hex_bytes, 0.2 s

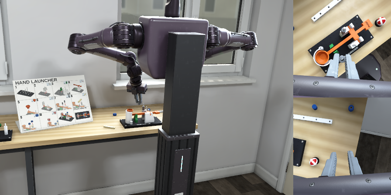R 263 537 1860, -23 93 29, 80 0 60, 23. L -19 548 1679, 15 93 32, 93 -3 -36, 13. Base. Camera 709, 1 30 95, 100 -5 0

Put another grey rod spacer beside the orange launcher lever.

7FF804801800800800C989169378907CE86A94BFF7800800800
